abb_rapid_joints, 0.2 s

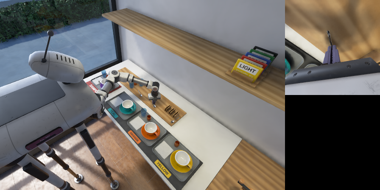R joints -40 94 103 92 87 77 70, 784 -47 43, 0 1 -100, 85 -52 0, 3. Torso joints 634. Base. Camera 87 -672 1123, 46 52 -72, 76 -65 1
MoveAbsJ [-40.0,93.6,103.3,92.4,87.3,76.8,69.7], vmax, fine, tool0;
g_MoveTo 3.2;
Set_torso [634.3];
Set_base [0.0,0.0,0.0];

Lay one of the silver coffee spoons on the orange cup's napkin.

MoveAbsJ [-42.2,97.0,100.6,98.1,84.7,78.8,62.9], vmax, fine, tool0;
g_MoveTo 0.5;
